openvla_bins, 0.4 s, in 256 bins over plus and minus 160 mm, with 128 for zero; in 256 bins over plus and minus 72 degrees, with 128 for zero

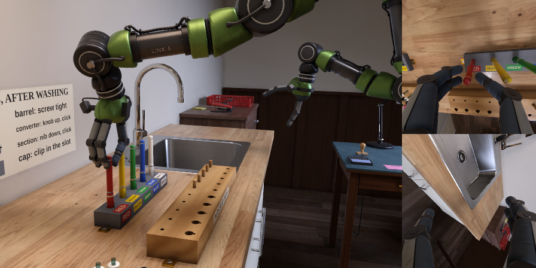R 300 -101 1348, -58 58 57, -53 -80 28, 126, tips 0 -75 146, 12 74 147, -12 74 147. L -207 59 783, -10 99 7, 41 -2 91, 23, tips 0 20 145, 12 -19 146, -12 -19 146. Base. Camera 365, 2 -98 -20

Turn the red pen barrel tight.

128 128 128 128 128 128 255 128 128 128 128 128 128 128 128 128 126 128 128 119 41 107 46 128 128 128 128 128 128 128 128 128 128 128 128
